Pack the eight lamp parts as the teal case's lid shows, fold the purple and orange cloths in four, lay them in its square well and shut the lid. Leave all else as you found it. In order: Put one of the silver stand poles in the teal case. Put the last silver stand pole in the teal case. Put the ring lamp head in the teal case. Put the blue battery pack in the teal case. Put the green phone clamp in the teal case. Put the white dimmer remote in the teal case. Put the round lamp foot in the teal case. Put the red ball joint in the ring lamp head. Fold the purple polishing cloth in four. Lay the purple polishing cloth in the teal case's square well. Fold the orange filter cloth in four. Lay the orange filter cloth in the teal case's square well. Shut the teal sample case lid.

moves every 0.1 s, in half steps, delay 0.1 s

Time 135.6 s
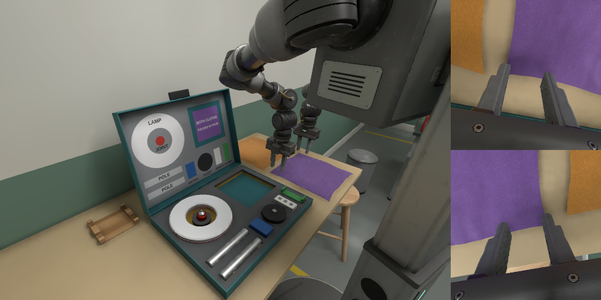C528 R598631496500600500427500569036e647524505 L558630456500600500573500431036e510528438

E395525
E428518
hold
hold
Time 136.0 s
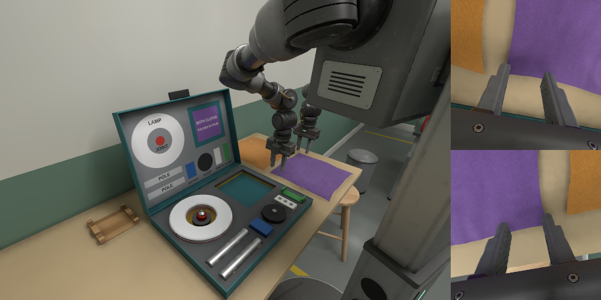C528 R598631496500600500427500569036e647524505 L558630456500600500573500431036e510528438

hold
hold
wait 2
R500502500 L500504500
R500508500 L502508501
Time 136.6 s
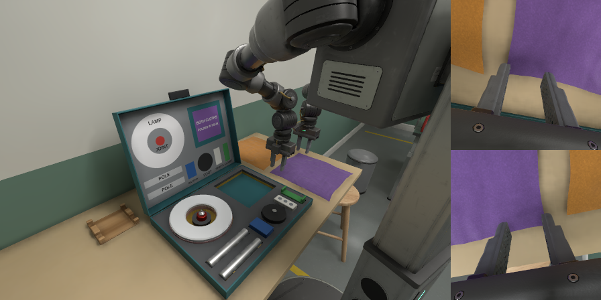C528 R598631496500600500427500569036e647524505 L558630456500600500573500431036e510528438

R501516498 L502516501
R501522498 L502522501500502500500
R502524496 L502526501
R501522498 L503524503
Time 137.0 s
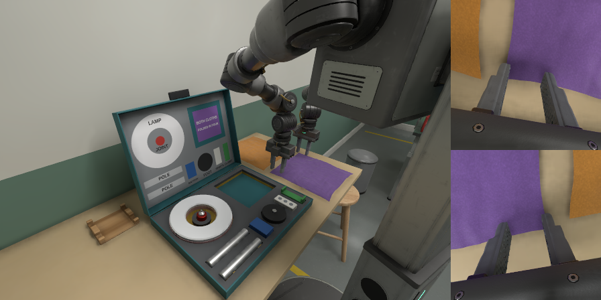C528 R598634496500600500427500569036e647526504 L558633456500600500572500431036e511530437

R501516498501500498500 L502518501
R500512500 L500512500
R500508500 L500508500
hold
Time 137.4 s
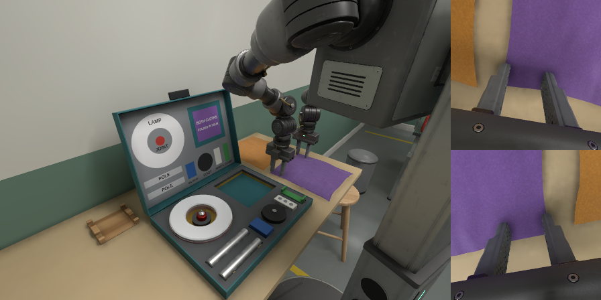C528 R598637496500600500427500569036e645528503 L559637457500600500572500431036e513532437

R500502500 L500504500
hold
hold
R500502500500500500496 L500504500500500500495
hold
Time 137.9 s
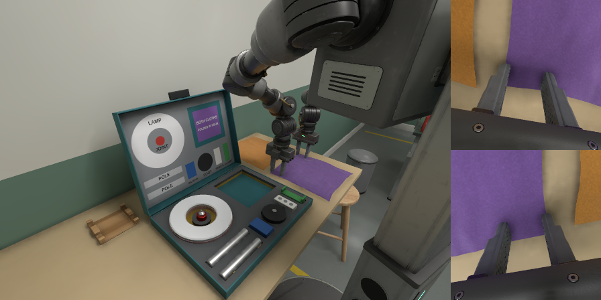C528 R598637496500600500427500569036e645529503 L559637457500600500572500431036e513533437

R500504500
hold
R500504500500500500496 L499504502500500500497
L499504502500500500497
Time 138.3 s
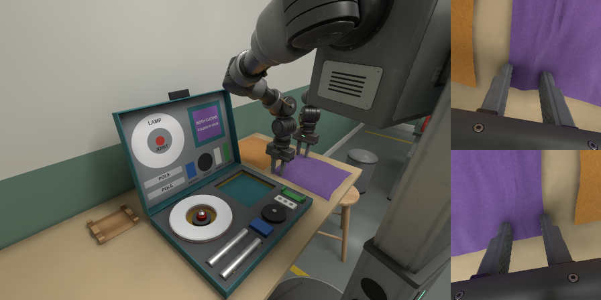C528 R598637496500600500427500569028e645529503 L559637456500600500572500431029e513533437

L499504502500500500497
L499504502500498500490
R500504500500500500495 L498504499500498500497
L498504499500500500505
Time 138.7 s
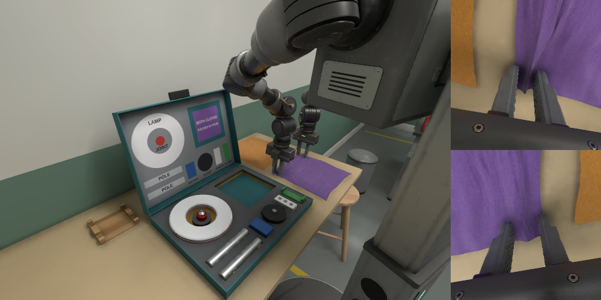C528 R598637496500600500427500569024e645529503 L559637457500600500572500431019e513533437

hold
hold
hold
R500504500500500500496 L499504502500500500496
hold
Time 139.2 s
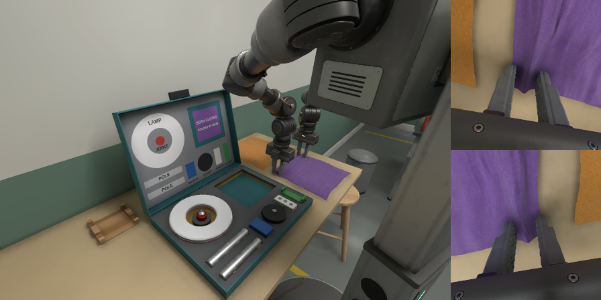C528 R598637496500600500427500569020e645529503 L559637457500600500572500431024e513533436

hold
hold
R500504500500500500496 L498504499500498500496
hold
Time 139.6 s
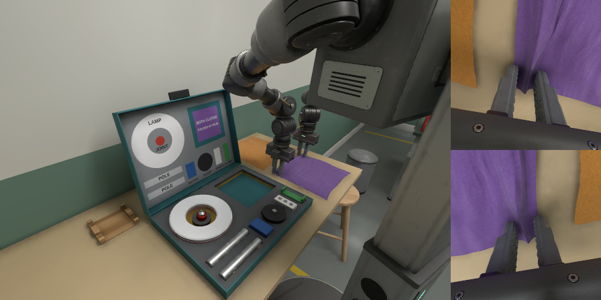C528 R598637496500600501427500569020e645529503 L559637457500600500572500431020e513533437

hold
hold
R500504500500500500497 L500504500500500500497
hold
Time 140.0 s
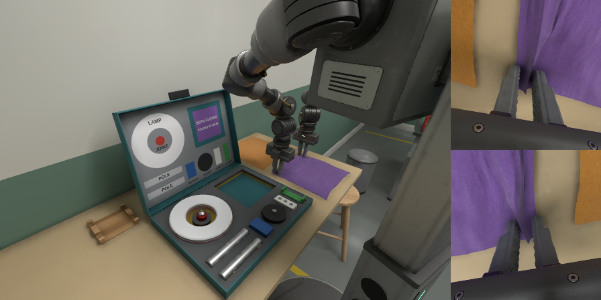C528 R598637496500600501427500569013e645529503 L559637457500600500572500431013e513533436

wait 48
R500504500499500502494 L498504499500500500494
R500504500499500502494 L498504499500500500494
R500504500498500499494 L499504502500500500494
L499504502500500500495
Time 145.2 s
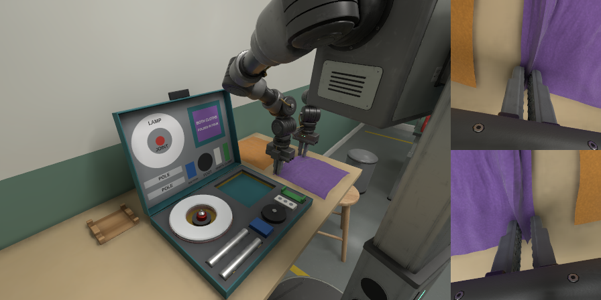C528 R598637496500600500427500569007e646529503 L559637456500600500572500431004e513533436

R500504500500500500495
hold
hold
hold
